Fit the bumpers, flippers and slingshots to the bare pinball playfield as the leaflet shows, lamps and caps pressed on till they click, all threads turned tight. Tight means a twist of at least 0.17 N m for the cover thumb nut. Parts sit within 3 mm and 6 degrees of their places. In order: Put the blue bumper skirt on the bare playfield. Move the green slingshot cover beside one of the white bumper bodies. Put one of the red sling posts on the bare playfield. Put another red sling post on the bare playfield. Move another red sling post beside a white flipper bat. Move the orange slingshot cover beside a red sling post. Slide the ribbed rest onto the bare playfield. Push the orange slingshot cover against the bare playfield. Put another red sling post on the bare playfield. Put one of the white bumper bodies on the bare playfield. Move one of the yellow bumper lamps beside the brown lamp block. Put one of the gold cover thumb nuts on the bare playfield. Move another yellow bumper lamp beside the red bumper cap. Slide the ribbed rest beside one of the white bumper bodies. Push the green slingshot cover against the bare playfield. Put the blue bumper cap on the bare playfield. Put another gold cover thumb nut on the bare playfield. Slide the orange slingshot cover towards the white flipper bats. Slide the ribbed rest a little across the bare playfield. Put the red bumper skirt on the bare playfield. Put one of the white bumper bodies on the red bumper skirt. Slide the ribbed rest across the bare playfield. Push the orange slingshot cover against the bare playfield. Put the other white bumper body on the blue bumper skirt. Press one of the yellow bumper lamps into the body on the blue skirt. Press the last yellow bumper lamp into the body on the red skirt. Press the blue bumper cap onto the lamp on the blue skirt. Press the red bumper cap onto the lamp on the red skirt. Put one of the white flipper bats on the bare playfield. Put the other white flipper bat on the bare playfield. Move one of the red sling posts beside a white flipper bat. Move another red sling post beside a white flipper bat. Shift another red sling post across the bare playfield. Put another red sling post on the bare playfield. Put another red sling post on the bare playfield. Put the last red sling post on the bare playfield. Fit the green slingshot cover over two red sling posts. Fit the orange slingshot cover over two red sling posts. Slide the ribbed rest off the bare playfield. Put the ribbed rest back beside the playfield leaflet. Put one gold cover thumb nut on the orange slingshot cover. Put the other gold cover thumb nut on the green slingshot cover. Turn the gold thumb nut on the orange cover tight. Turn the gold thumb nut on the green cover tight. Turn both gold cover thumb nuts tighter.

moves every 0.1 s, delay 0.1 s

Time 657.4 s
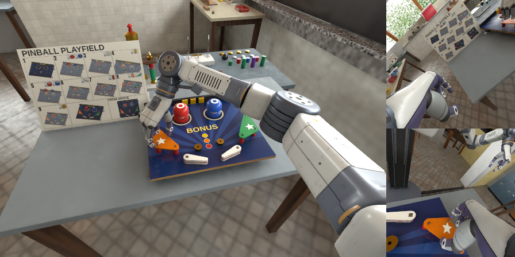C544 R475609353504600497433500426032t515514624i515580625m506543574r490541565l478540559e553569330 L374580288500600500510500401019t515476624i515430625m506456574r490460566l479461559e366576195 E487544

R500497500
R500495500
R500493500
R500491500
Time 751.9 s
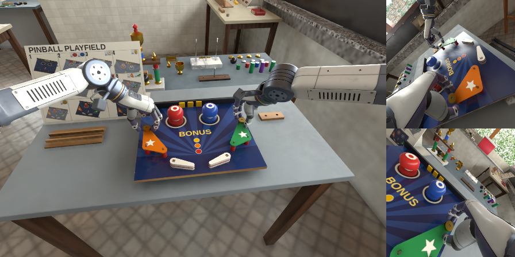C544 R544609375500600498461502592033t515523624i524571625m507571625r490540566l478539560e613536301 L462609367499600500406499467034t515478624i523429625m507429625r490460566l478461560e391552296 E493544

R500500501500463502500e510527497 L500500500500465499500
R500500501500464502500 L500499500501465499500
R502501500500464501500 L501500500501466499500
R500500500501463501500 L501500500500465499500
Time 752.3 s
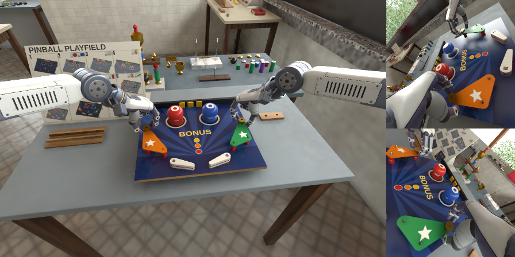C544 R544609375499600497422501563033t515523624i524571625m507571625r490540566l478539560e615545300 L462609367500600501431501428034t515478624i523429625m507429625r490460566l478461560e388541293 E493544

R500500500501463501500 L500500499499465500500e506486502
R500501500500462501500 L500500500500463500500
R500501501500457501500 L500500501500458500500
R499501501500451501500 L500500501500453500500
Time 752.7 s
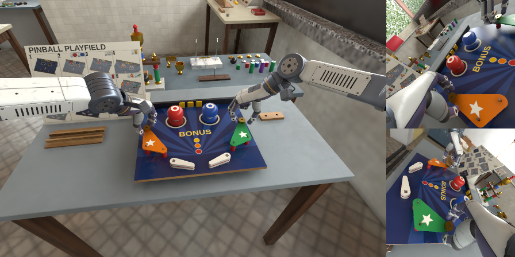C544 R545609375499600497401500515033t515523624i524571625m507571625r490540566l478539560e609552306 L462609366500600500474500403034t515478624i523429625m507429625r490460566l478461560e391537295 E493544

R499500501501446501500e455508531 L501500501500449500500
R500500500501444501500 L500500501500447500500e535496522
R500500500501442501500 L500500500500445500500
R500501500500444501500 L500500500500446500500e544500523
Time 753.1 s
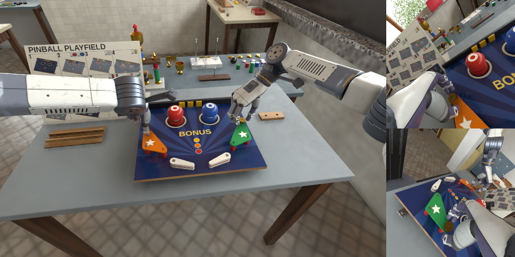C544 R545609375498600498417498444033t515523624i524571625m507571625r490540566l478539560e590555318 L462608367501600501542500409034t515478624i523429625m507429625r490460566l478461560e403536302 E493544

R499500500500453500500 L501501499499454501500
R500499500500463499500 L501500500499464501500
R501499500501470499500e465496509 L500500499499471500500
R501500500501472499500 L500500499500474500500
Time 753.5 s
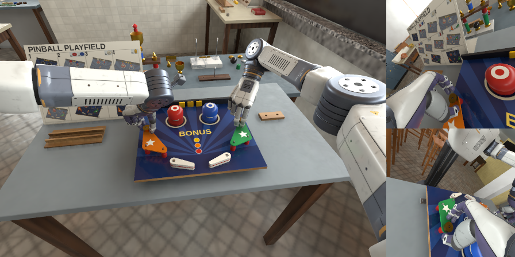C544 R544609375497600497459496409033t515523624i524571625m507571625r490540566l478539560e572556324 L462609367500600501583500444034t515478624i523429625m507429625r490460566l478461560e416537308 E493544

R500500501501481499500e477488504 L500500499499482500500e513504505
R500500500500490499500 L501501500499491500500
hold
hold
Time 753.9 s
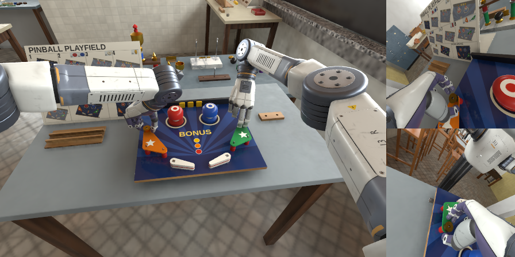C544 R544609375498600497476497403033t515523624i524571625m507571625r490540566l478539560e566553325 L462609367500600500591500458034t515478624i523429625m507429625r490460566l478461560e420539309 E493544

hold
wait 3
L500500501
hold
hold
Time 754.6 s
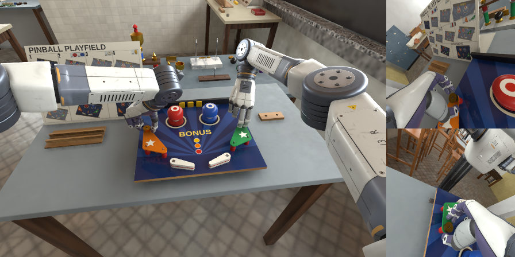C544 R544609375499600497475497403033t515523624i524571625m507571625r490540566l478539560e566553325 L462609367500600500591500458034t515478624i523429625m507429625r490460566l478461560e420539310 E493544

hold
Rt500505500i500496500m500495500 Lt500496500i500504500m500504500
hold
Rt500505500i500495500m500495500 Lm500504500
Rt500504500i500495500m500495500 Lt500497500i500504500m500504500
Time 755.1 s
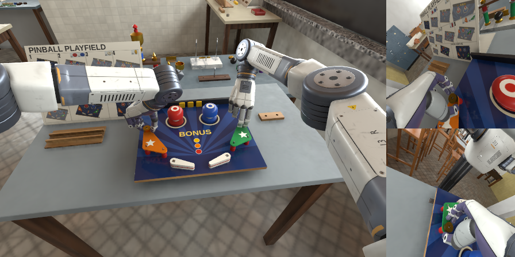C544 R544609375499600497475497403025t515527624i524568625m507567625r490540566l478539560e566553325 L462609367500600500591500458027t515474624i523432625m507433625r490460566l478461560e420539310 E493544

Rt500499500i500495500m500495500 Lt500497500m500504500
Ri500495500m500495500 Li500504500m500504500
Ri500495500m499500500 Lt500497500i500504500m500504500
Ri500495500 Lt500502500i500504500m500499500
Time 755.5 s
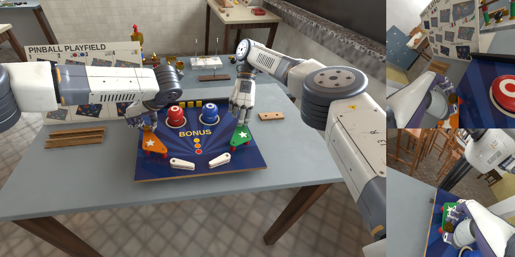C544 R544609375499600497475497403021t515526625i524562625m507563626r490540566l478539560e566553325 L462609367500600500591500458021t515472624i524436625m507436625r490460566l478461560e420539310 E493544

Rt500503499i500499499m500498499 L500501500t500496499i500501500m500502499r500500499
Rt500510498i499496498m500494498r500501498l501500498 Lt501488497i499504499m499506498r500500497l501500498
Rt500511498r500500497 Lt501485496i499506498m499507497
Ri499495498m500494498r500500497l501501497 Lt501488497r500500497l501500497
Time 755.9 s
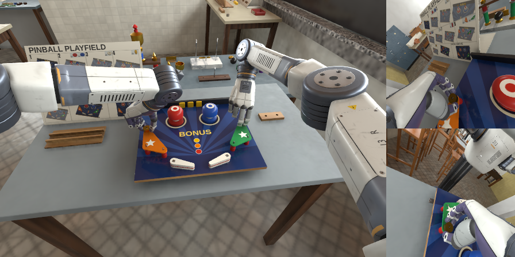C544 R544610375499600497475497403018t515528624i524561625m506562625r490540564l479539558e566553325 L462609367500600500591500458018t515470624i524438625m506438625r491460564l479461558e420539310 E493544

Rt501512497i499494498m500493498r500500497 Lt501487497i499507498m500507498r500500497
Rt501513496i499493498m500493497r500500497l501500497 Lm500507498l500500498
Rr500500497l500500498 Lt501486496r500500497l500500498
Rr500500497l500500498 Ll500500498
